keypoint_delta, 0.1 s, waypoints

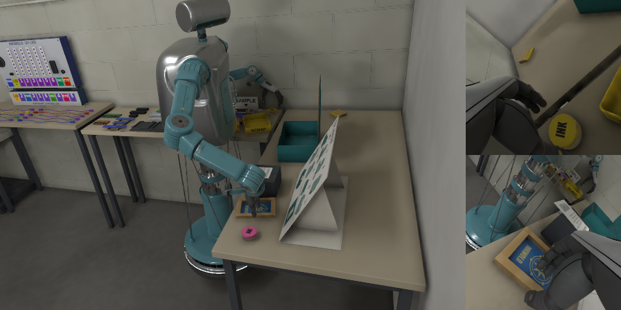R -17 775 1023, 0 100 0, 11 0 99, 36, tips 15 21 124, 21 72 125, 4 72 125. L 137 753 1972, 0 100 0, -95 0 32, 71, tips 15 -4 124, 21 -90 126, 4 -90 126. Base. Camera 811, -6 47 88, 99 12 0

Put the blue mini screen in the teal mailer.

R500519500499500495500500504t500500500i500501500m500501500 L500501501497500501505499498t499500500i500500500m500500500 B500500500
